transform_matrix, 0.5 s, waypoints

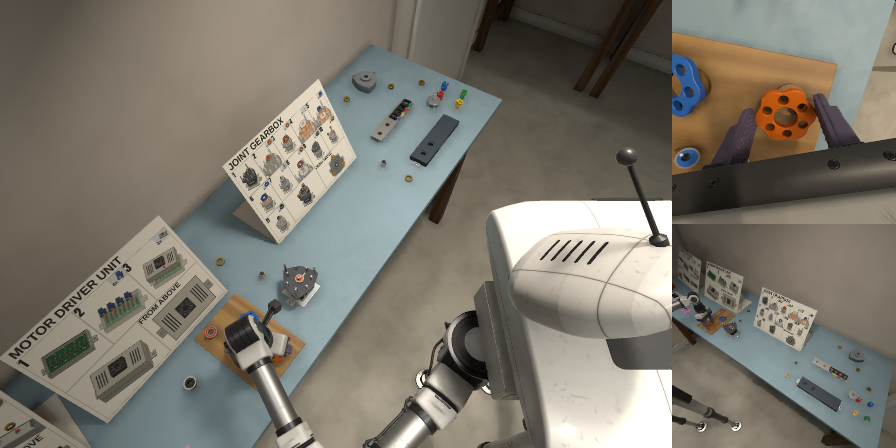R 677 -73 882, -16 -16 -97, -97 21 12, 61. Base. Camera 513 232 1968, 1 -53 -85, -100 0 -1
matrix: -0.189 -0.969 -0.160 0.677 -0.964 0.214 -0.156 -0.073 0.185 0.124 -0.975 0.882; gripper: 0.061
base: 0.000 0.000 0.000

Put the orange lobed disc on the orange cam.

matrix: -0.309 -0.939 -0.149 0.670 -0.932 0.330 -0.146 -0.090 0.187 0.094 -0.978 0.960; gripper: 0.056
